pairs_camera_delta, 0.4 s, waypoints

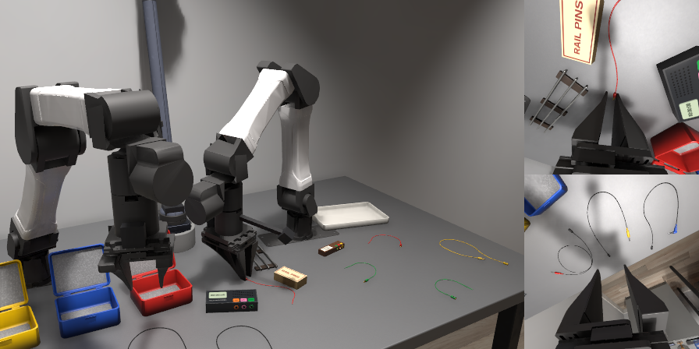R -168 154 715, 3 98 22, 99 -6 13, 40. L -33 205 1025, -1 91 41, -60 32 -73, 15. Camera 532, 2 -95 -32

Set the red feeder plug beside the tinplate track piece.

R: position x=+0 y=+0 z=+0 | L: position x=+0 y=-1 z=-1 rotation rx=-0.2 ry=-0.1 rz=+0.1
